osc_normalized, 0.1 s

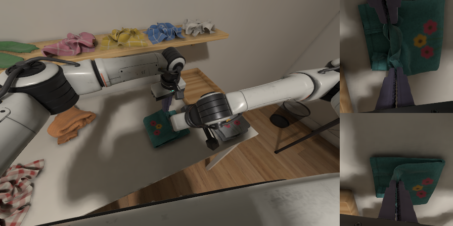R 407 -84 860, 43 18 -88, -21 97 10, 4. L 516 -47 857, 14 10 -98, -36 93 4, 4. Base. Head -9 51. Camera 146 -12 1278, 62 -10 -78, -15 -99 0

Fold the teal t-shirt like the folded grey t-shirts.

[0.010, -0.027, -0.027, 0.000, 0.000, 0.000, 0.90, 0.012, -0.031, -0.031, 0.000, 0.000, 0.000, 0.90, 0.000, 0.000, 0.000, 0.000, 0.000]
